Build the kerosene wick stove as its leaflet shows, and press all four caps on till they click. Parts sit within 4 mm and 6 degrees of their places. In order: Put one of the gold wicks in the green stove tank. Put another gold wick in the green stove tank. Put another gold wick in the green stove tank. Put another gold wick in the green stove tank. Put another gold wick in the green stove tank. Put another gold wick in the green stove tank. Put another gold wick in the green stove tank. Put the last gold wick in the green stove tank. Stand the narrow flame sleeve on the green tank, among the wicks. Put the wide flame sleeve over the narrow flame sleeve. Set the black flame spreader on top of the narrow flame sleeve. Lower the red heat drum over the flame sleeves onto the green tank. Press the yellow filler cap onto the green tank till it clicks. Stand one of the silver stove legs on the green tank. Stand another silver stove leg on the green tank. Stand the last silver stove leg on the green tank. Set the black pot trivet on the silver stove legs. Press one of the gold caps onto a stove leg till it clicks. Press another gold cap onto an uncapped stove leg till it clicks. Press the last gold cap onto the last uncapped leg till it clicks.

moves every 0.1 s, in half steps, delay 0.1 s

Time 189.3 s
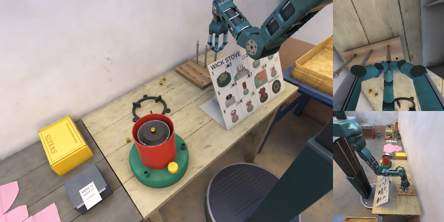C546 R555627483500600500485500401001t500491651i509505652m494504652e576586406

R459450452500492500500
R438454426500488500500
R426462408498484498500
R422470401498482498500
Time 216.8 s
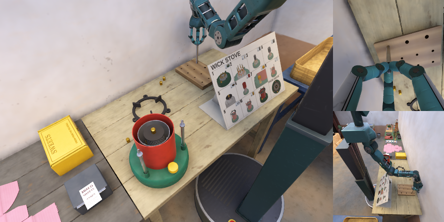C546 R534632511501600500485500401001t500493651i508504652m491505652e554588433

R490444493
R479440483500498500500
R452446461500494500500
R424454437500492500500
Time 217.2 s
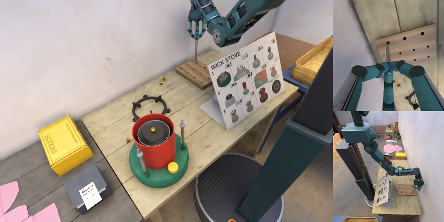C546 R531620509500600500486500401001t500493651i508504652m491505652e550587433

R409466422500490500500
R405470416500490498500
R407470414498490500500
R411470412498490500500
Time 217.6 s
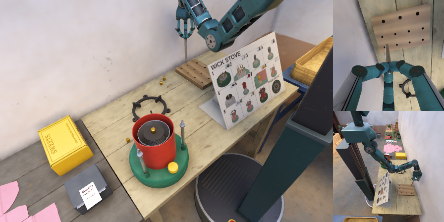C546 R511613492501600501493501400001t500493651i508504652m491505652e541589426

R416470409498490500500
R420468405498488500500
R424470401500488500500
R428474397500486500500
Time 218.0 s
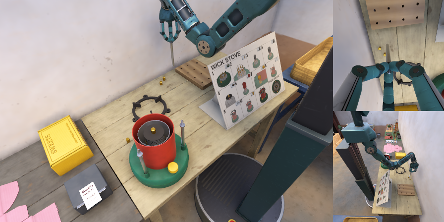C546 R493606472501600501501501400001t500493651i508504652m491505652e532588418

R435480392498482500500
R443488390498480500500
R453500389498478500500
R457508385498474500500
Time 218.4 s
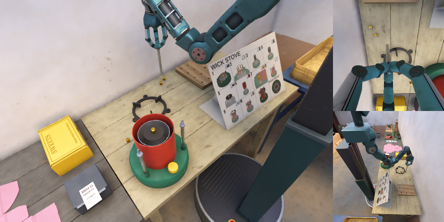C546 R479603448501600501515501401001t500493651i508504652m491505652e526589406

R463512383498472500500
R469514384498472500500
R473516384498472502500
R475514382498472502500
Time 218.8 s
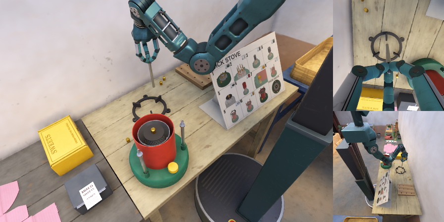C546 R472606423501600501535500406001t500493651i508504652m491505652e526592394

R477508382498472500500
R479504380500472500500
R481502381500474500500
R481504379498476500500t500520487i472485476m529484476
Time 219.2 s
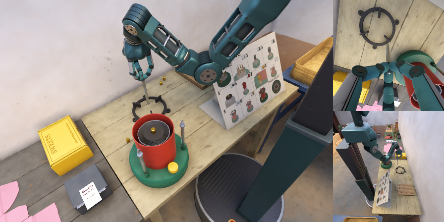C546 R467608397501600501554501416001t500493651i508504652m491505652e526593382

R485506381498478500500i472485476
R489508389498480500500i472485476
R493508415498486500500i472485477m528484477
R495508444498492500500i472485477
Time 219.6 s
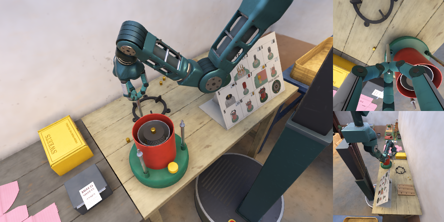C546 R464609372501600501566500425001t500493651i508504652m491505652e526591372

R498504472498496502500i472485477
Ri472485476m529484476
R500498502500500500500i472486477
Ri472486477
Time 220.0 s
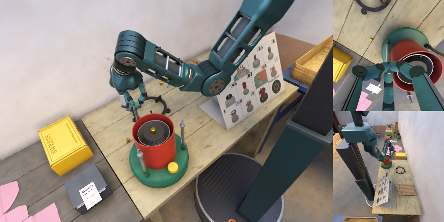C546 R463610367500600500568500427001t500493651i508504652m491505652e526591370

Ri472486477
Ri472486477
Ri472486477
Ri471486477
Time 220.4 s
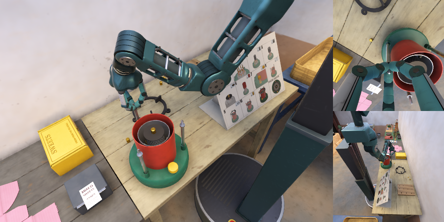C546 R463610367501600501568500427001t500493651i508504652m491505652e526591370

R502498502i471486477
Ri471486477
Ri471486477
Ri471486477
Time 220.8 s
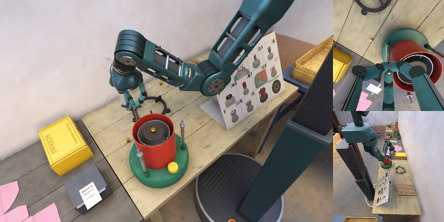C546 R463610367501600500568500427001t500493651i508504652m491505652e526591370

Rt499519488i471486477
R502502502498500498500i471486477
R503508508494500496500i471486477
R503516510492500498500i471486477m529484476
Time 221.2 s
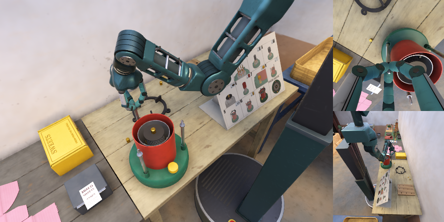C546 R464611367502600499568498427001t500493651i508504652m491505652e526591371

R502524506i471486477m529484476
R500528500i471486477m529484476
R500532500i471486477m529484476
R500526500t499519488i471486477m529484476
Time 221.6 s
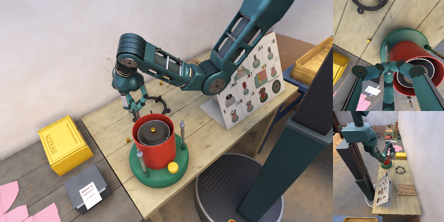C546 R464616368502600497568496427001t500493651i508504652m491505652e529593373

R500512500t499519488i471486477m529484476
Rt499519488i471486477m529484476
R502500500t499519488i471486477m529484476
Rt499519488i471486477m529484476
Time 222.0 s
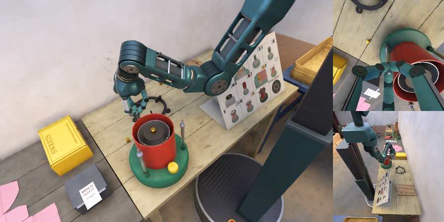C546 R464619368502600497568496427001t500493651i508504652m491505652e529594373

Rt499519488i471486477m529484476
Rt500515491i477489483m523487483
R500502500t500505497i492496495m508495495
Rt500499500i501500500m499500500
Rt500499500
Rt500498500i501501500m499501500
Rt500498500i501501500m499501500
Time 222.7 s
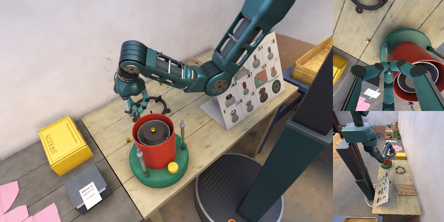C546 R464619368502600497568496427005t500491652i509505652m489506652e530594373

R500500500t500494500i505503500m496503500
R500482500t500488501i510506500m490506500
R500464502t500484501i514508500m486508500
R495460514500506500500t500482500i516509500m484509500
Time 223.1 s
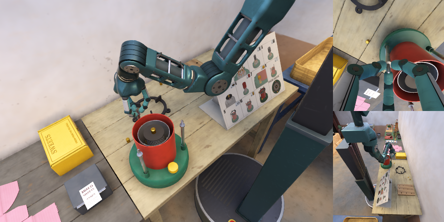C546 R464617368502600497568496427021t500481652i516509652m483510652e528593372

R490466529502514500500t500482500i516509500m484509500
R489484547502524500500t500482500i516509500m484509500
R492508562500534500500t500482500i516509500m484509500
R504538564500542500500t500482500i517510500m484509500
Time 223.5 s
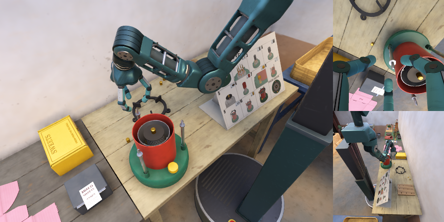C546 R462611376502600497558497419066t500458653i535520652m464521652e524591375

R516562559502548500500t500482500i517510500m484510500
R521574549502548500500t500482500i516510500m484510500
R521574541502544500500t500482500i516509500m484509500
R516560531502534500500t500483500i516509500m484509500
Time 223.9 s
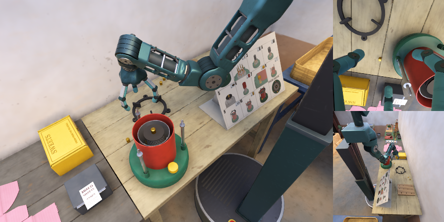C546 R465625388501600497527497404112t500435653i555532653m444532653e530595380

R509540521502524500500t500486500i515509499m486508499
R505520510t500489499
R502506502t500494500i505503500
R500500500500500500500m498501500
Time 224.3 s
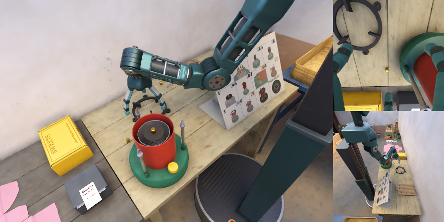C546 R467632392500600498512498401148t500418653i572541652m429541652e531595381

hold
B501500501
B506500509
B513500522
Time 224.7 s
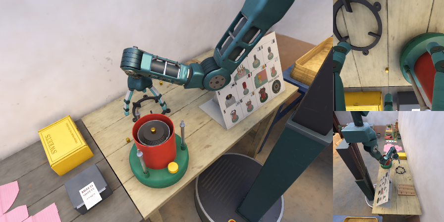C546 R467632392500600498512498401148t500415653i573542653m427542652e531595382

R498500500 B517501532
B513500527
hold
R502498498
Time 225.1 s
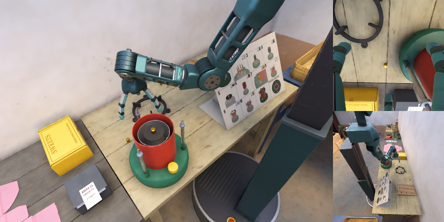C546 R461632387501600498519498402148t500416653i573542653m427542652e526595381

hold
hold
hold
R495504503
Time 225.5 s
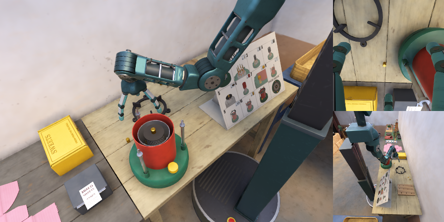C546 R462632386500600498519498402148t500416653i573542653m427542652e526595381

hold
hold
hold
hold
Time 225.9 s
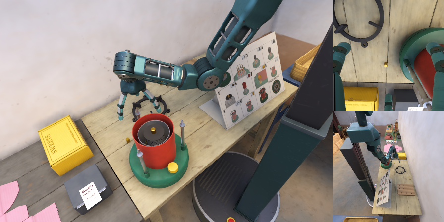C546 R462632387501600498519498402148t500416653i573542653m427542652e526595381

R500508512500508500500
R500518528500520500500
R502532547502534500500
R504542559502546500500
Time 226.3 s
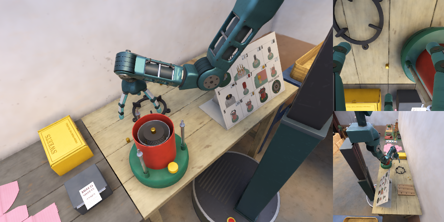C546 R462635391500600498509498400148t500416653i573542653m427542652e526595383

R505546567502552500500
R505548571502554500500
R506550573500556500500
R504552573500556500500
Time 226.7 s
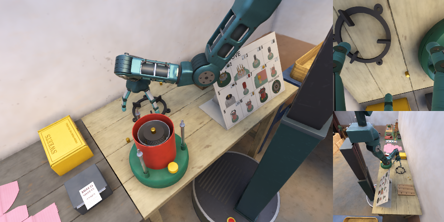C546 R463645406500600499470499404148t500416653i573542653m427542652e523594389

R503552569502552500500
R504550563502548498500
R504540547502536500500
R504528531502524500500
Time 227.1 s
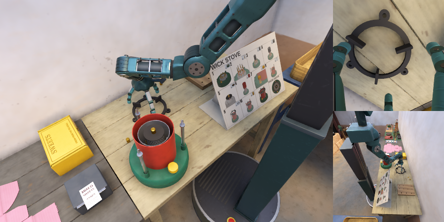C546 R464656420500600499437500422148t500416653i573542653m427542652e517589397

R502514514502512500500
R501504504
hold
hold
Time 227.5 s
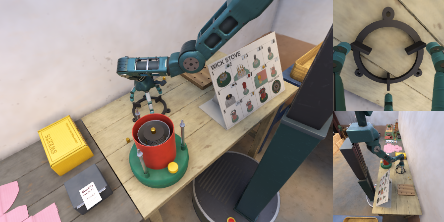C546 R464659423500600500431500428148t500416653i573542653m427542652e516588398

Rt500499499i501501499m499501500
Rt500492496i507504496m493504497
Rt500484490i514508491m486508491
Rt500479485i518510487m482510487
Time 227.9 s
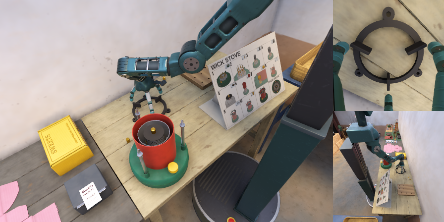C546 R464659423500600500431500427148t500407648i579546649m420546649e516588398

Rt500483487i515509488m485509488
Rt500492492
hold
Rt500500499
